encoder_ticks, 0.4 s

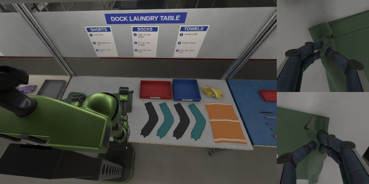R joints -3 -4 115 10 -77 164, 470 -186 195, -9 -4 -100, -93 -34 10, 0, tips 0 -17 143, 12 -3 143, -12 -3 145. L joints 0 -12 106 12 -63 157, 426 210 96, -12 5 -99, 93 -33 -13, 1, tips 0 11 145, 12 -7 147, -12 -7 147. Torso joints 774. Base. Camera -121 -406 1248, 55 9 -83, 8 -100 -5
2014,1998,3357,2158,1168,3908,0,0,-17,143,12,-3,143,-12,-3,145,2053,1915,3250,2182,1329,3839,1,0,11,145,12,-7,147,-12,-7,147,774,0,0,2048

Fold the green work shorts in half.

2017,1905,3493,2167,1150,3912,0,0,2,134,12,-16,136,-12,-18,135,2065,1841,3332,2204,1349,3821,0,0,-15,131,12,13,136,-12,14,136,774,0,0,2048
